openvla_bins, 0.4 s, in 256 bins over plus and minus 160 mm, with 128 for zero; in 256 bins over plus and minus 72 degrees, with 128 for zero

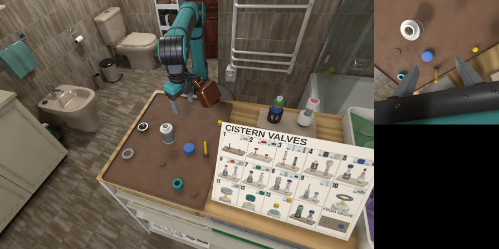R -15 -77 776, 12 66 74, 66 -61 44, 72. Base. Camera 737, -11 -66 -74

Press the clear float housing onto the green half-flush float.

83 159 160 128 128 128 166 128 128 128
